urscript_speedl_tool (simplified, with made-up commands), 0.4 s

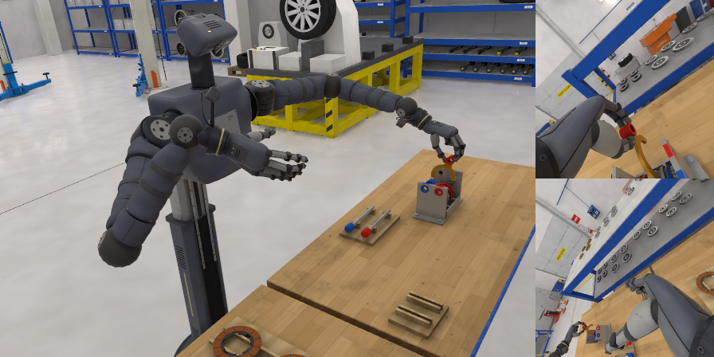R 11 355 943, 75 21 63, 54 37 -76, 96, tips 15 -12 123, 21 106 124, 4 106 125, -13 107 122, -28 104 102. L 556 603 1377, 27 94 -22, -73 35 59, 21, tips 15 -28 124, 23 -64 125, 6 -64 125, -10 -42 56, -22 -42 51. Base. Camera 827, -3 41 91, 100 8 0

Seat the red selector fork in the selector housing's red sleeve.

right: speedl(in_tool([0.000, 0.000, 0.000, 0.00, 0.00, 0.00]), a=5)
right: rq_move(0)
right: set_thumb([0.000, 0.000, 0.000])
right: set_index([0.000, 0.000, 0.000])
right: set_middle([0.000, 0.000, 0.000])
right: set_ring([0.000, 0.000, 0.000])
right: set_little([0.000, 0.000, 0.000])
left: speedl(in_tool([-0.156, 0.065, 0.068, 0.00, 0.00, 0.00]), a=5)
left: rq_move(238)
left: set_thumb([0.000, 0.000, 0.000])
left: set_index([0.000, 0.000, 0.000])
left: set_middle([0.000, 0.000, 0.000])
left: set_ring([0.000, 0.000, 0.000])
left: set_little([0.000, 0.000, 0.000])
set_base([0.000, 0.000, 0.000])
